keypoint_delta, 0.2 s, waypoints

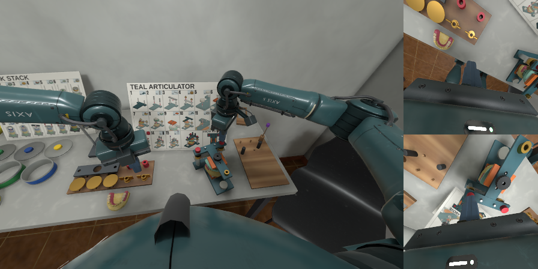R 77 401 370, 0 100 0, -51 0 -86, 0. L -192 382 232, 0 100 -1, 92 0 40, 0. Base. Head -8 46. Camera 534, 0 72 69, 100 0 0

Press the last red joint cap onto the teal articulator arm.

R500508500502500504498500496 L500500500 B500500500
